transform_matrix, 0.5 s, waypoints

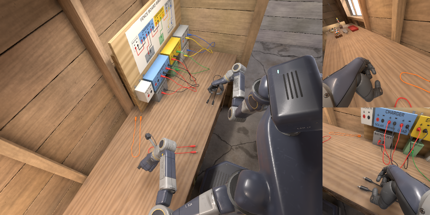R 334 -446 56, -1 44 -90, 100 4 1, 10, tips 17 29 106, 18 65 108, 6 43 74, -10 40 66, -21 39 60. L 554 196 115, 42 -13 -90, -30 -95 0, 10, tips 18 -29 106, 17 -65 108, 7 -43 74, -10 -40 66, -21 -39 59. Base. Camera 201 355 1047, 37 -46 -81, -89 -44 -16
right matrix: -0.041 0.999 -0.010 0.334 0.895 0.041 0.443 -0.446 0.443 0.009 -0.896 0.056; gripper: 0.010; thumb: 0.017 0.029 0.106; index: 0.018 0.065 0.108; middle: 0.006 0.043 0.074; ring: -0.010 0.040 0.066; little: -0.021 0.039 0.060
left matrix: 0.857 -0.302 0.418 0.554 -0.271 -0.953 -0.133 0.196 0.438 0.001 -0.899 0.115; gripper: 0.010; thumb: 0.018 -0.029 0.106; index: 0.017 -0.065 0.108; middle: 0.007 -0.043 0.074; ring: -0.010 -0.040 0.066; little: -0.021 -0.039 0.059
base: 0.000 0.000 0.000

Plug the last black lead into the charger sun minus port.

right matrix: -0.046 0.999 -0.020 0.334 0.898 0.050 0.438 -0.446 0.438 0.002 -0.899 0.045; gripper: 0.011; thumb: 0.017 0.029 0.107; middle: 0.006 0.043 0.073; little: -0.021 0.039 0.059
left matrix: 0.857 -0.302 0.418 0.554 -0.271 -0.953 -0.133 0.197 0.438 0.001 -0.899 0.115; middle: 0.007 -0.044 0.075; ring: -0.010 -0.040 0.065
